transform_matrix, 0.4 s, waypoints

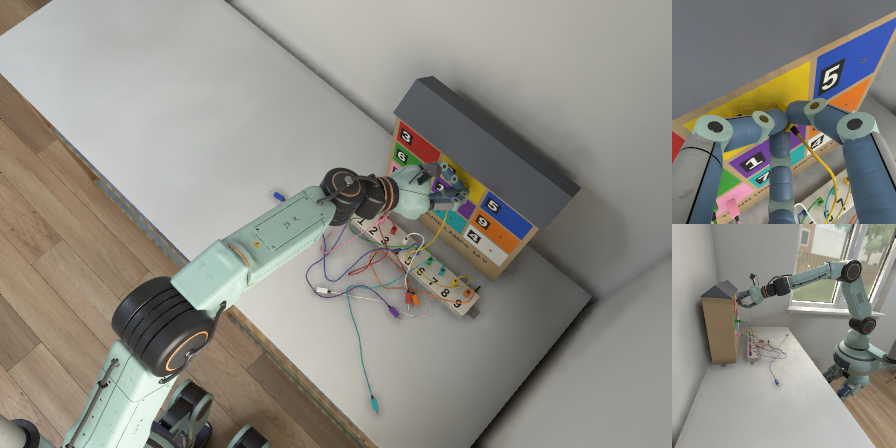R 716 -224 292, 72 -57 -40, -69 -50 -53, 6, tips 0 -6 144, 12 4 146, -13 4 146. Base. Camera 191 -310 1284, 32 21 -92, 58 -81 1
matrix: -0.100 -0.689 0.717 0.716 -0.653 -0.499 -0.570 -0.224 0.751 -0.525 -0.400 0.292; gripper: 0.006; thumb: 0.000 -0.006 0.144; index: 0.012 0.004 0.146; middle: -0.013 0.004 0.146
base: 0.000 0.000 0.000

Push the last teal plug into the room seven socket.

matrix: -0.100 -0.690 0.717 0.708 -0.653 -0.498 -0.571 -0.222 0.751 -0.525 -0.400 0.291; gripper: 0.022; thumb: 0.000 -0.018 0.146; index: 0.016 0.009 0.147; middle: -0.017 0.010 0.146
